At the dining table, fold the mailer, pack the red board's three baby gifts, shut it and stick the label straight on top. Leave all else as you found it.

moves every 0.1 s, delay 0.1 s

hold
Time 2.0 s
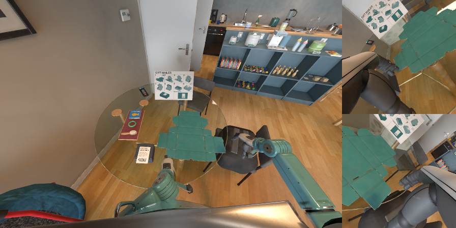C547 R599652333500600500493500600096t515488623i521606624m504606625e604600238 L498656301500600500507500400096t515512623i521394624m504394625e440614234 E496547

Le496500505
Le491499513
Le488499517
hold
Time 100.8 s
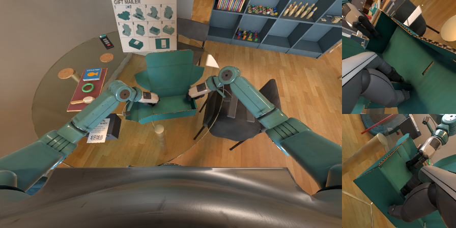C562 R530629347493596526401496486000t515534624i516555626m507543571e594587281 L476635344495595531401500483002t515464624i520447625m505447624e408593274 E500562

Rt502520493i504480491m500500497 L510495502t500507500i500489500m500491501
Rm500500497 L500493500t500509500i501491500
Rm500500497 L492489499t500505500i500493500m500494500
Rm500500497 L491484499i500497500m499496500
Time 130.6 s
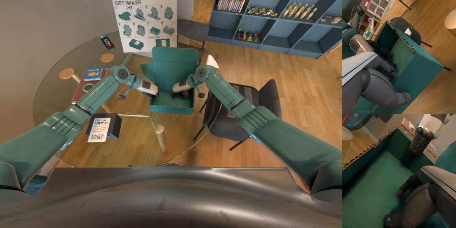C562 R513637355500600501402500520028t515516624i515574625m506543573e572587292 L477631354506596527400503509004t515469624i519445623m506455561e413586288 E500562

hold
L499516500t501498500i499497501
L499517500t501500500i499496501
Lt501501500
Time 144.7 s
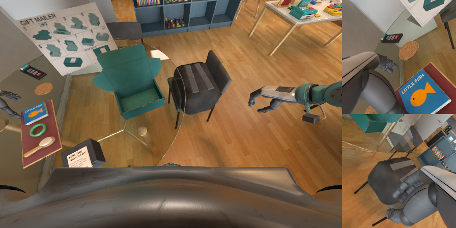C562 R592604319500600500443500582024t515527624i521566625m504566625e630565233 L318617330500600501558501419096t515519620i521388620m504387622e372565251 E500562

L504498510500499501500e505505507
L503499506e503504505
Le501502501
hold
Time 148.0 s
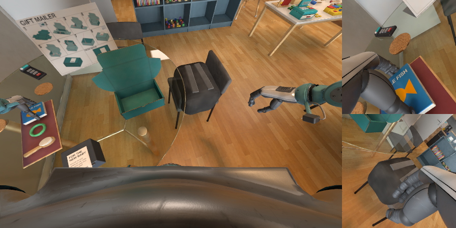C562 R592604319500600500443500582024t515527624i521566625m504566625e630565233 L320629333499600501562501421096t515509624i521398625m504398626e376571254 E500562

L528461496500514500500
L542477494500525499500
L552490492500530499500
L557494491500531499500
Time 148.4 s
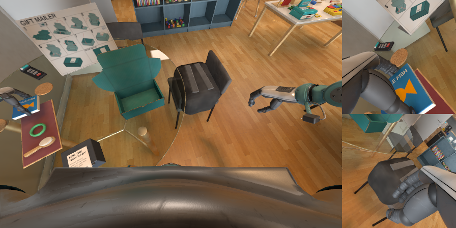C562 R592604319500600500443500582024t515527624i521566625m504566625e630565233 L333615331499600501541502409096t515509624i521398625m504398626e373568241 E500562

L560497491500531499500
L560497491500531499500
L560497491500532499500
L560496491500532499500
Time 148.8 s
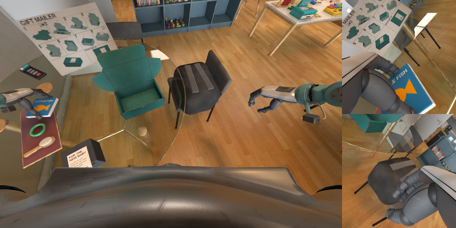C562 R592604319500600500443500582024t515527624i521566625m504566625e630565233 L358614327499600501498501400096t515509624i521398625m504398626e374570232 E500562

L561497491500531499500
L561497491500531499500
L560497492499532499500
L560496495500531499500
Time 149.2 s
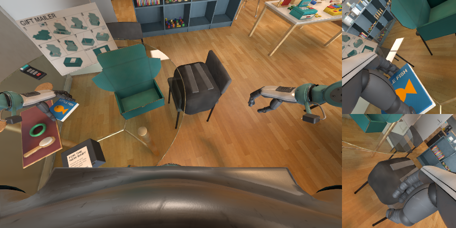C562 R592604319500600500443500582024t515527624i521566625m504566625e630565233 L383613323500600501454501411096t515509624i521398625m504398626e374571232 E500562

L559497502500525499500
L559498510500520499500
L557498518500515499500
L556498523500511499500
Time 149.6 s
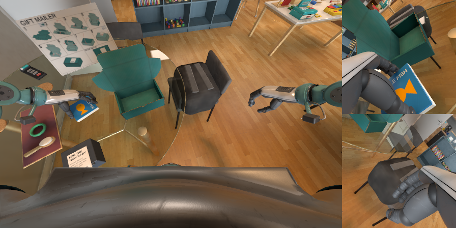C562 R592604319500600500443500582024t515527624i521566625m504566625e630565233 L408612324500600501427501432096t515509624i521398625m504398626e374570242 E500562

L556498526501510499500e520523543
L556498526501510499500e528526545
L556498526501509499500
L555498526501509499500
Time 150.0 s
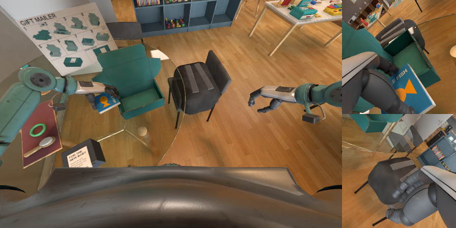C562 R592604319500600500443500582024t515527624i521566625m504566625e630565233 L431612334501600500418501443096t515509624i521398625m504398626e384580261 E500562

L555499526500509500500
L553499524500509500500
L544498520501508500500t499471503i500517503
L531498514501506499500
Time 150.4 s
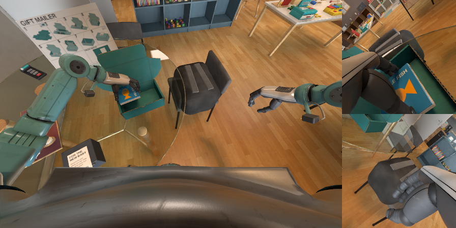C562 R592604319500600500443500582024t515527624i521566625m504566625e630565233 L454611345501600500411501455096t515509624i521398625m504398626e399583278 E500562

L516499507
hold
hold
L500500500
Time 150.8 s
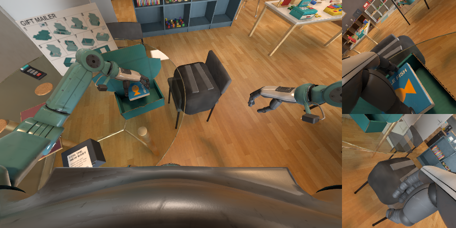C562 R592604319500600500443500582024t515527624i521566625m504566625e630565233 L460611348501600500409501458096t514508624i521398625m504397626e402584281 E500562

L500503500t501472503m500511500
L500516500
L500531500
L500539500
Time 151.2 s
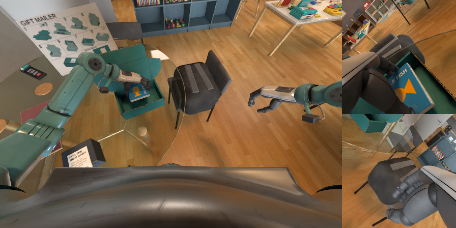C562 R592604319500600500443500582024t515527624i521566625m504566625e630565233 L460618348502600500409502458096t514508624i521398625m504398625e403586279 E500562

L500539500
L500535499
L500529499
L500520500
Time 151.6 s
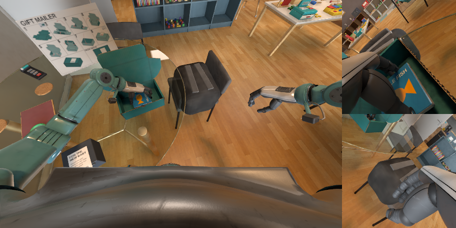C562 R592604319500600500443500582024t515527624i521566625m504566625e630565233 L460633347502600500409502458096t514508624i521398625m504398625e405590276 E500562

L500513500t502471504
L500507500
L500503500t501478504i500513503m500508501
Lt500493501i500504501m500503500
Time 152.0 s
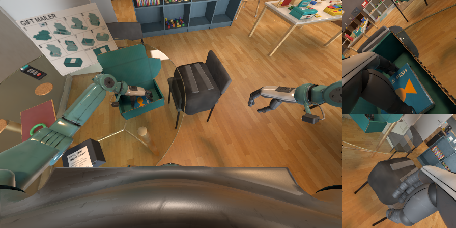C562 R592604319500600500443500582024t515527624i521566625m504566625e630565233 L460637347502600501409502458096t515509624i521398625m504398625e406591276 E500562

Lt499500500i500499500m500499500
Lt499501500i500499500m500499500
Lt500501500i500499500m500498501
Lt500501500i500499500m500497500
Lt500504498i500495498m500495498
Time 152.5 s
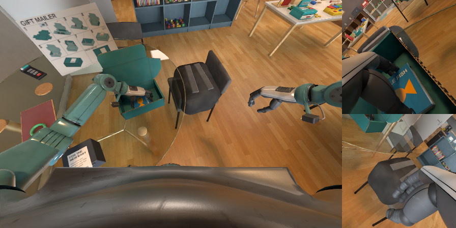C562 R592604319500600500443500582024t515527624i521566625m504566625e630565233 L460637347502600501409502458096t515512623i521396625m504395626e406591276 E500562

Lt500506497i500495497m500495497
Lt500504497
Lt500502499i500495498
Li500496498
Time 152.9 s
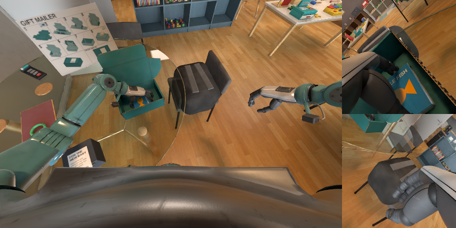C562 R592604319500600500443500582024t515527624i521566625m504566625e630565233 L460637347502600501409502458096t515516620i521394624m504390623e406591276 E500562

Li500496498
hold
Li500498498
hold
L500498500
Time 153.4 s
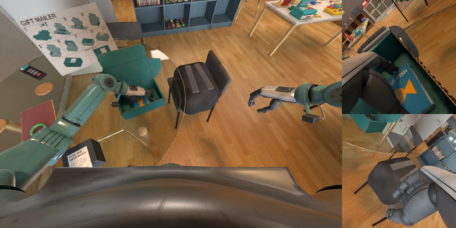C562 R592604319500600500443500582024t515527624i521566625m504566625e630565233 L460637347502600501409502458096t515516621i521394624m504390623e406591276 E500562

L500486500i500496498
L500471501
L500459500
L496455498t500497501i500504501m500502501
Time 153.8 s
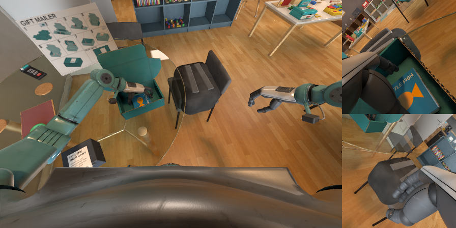C562 R592604319500600500443500582024t515527624i521566625m504566625e630565233 L460626348502600501409502458096t515516621i521394624m504390623e404588277 E500562

L481460492t500492503i500506501m500508502
L464470484t500499501i500502501m500499500
L452483477t500494501i500501500m501500500
L446494475499500501500t500501500i501495499m500505501
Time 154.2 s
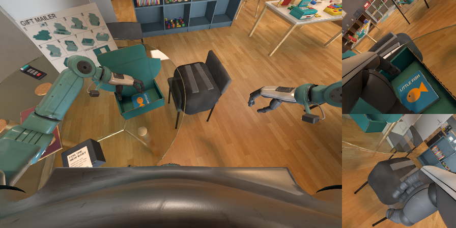C562 R592604319500600500443500582024t515527624i521566625m504566625e630565233 L447613342501600501409502458096t515512623i521402627m504392624e392582272 E500562

L445499475t500498501i500498499
L445500475m500502501
L445500474t500497501i500499499m500503500e473482463
L444500474m500503500
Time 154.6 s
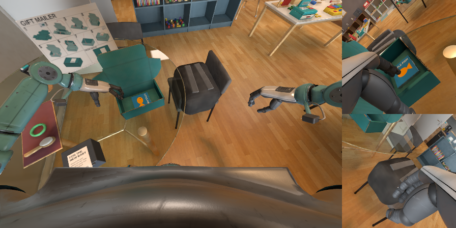C562 R592604319500600500443500582024t515527624i521566625m504566625e630565233 L423612331501600501409501458094t515510624i521404627m504398625e379575257 E500562

L444500475t500494501i500494498m500501500
L444500476499499501500t500485503i501500500m500503501
L443500479499495501500t500498500i500496498m500501500
L442501482499489501500t500497501i500496499m500503500e493487472
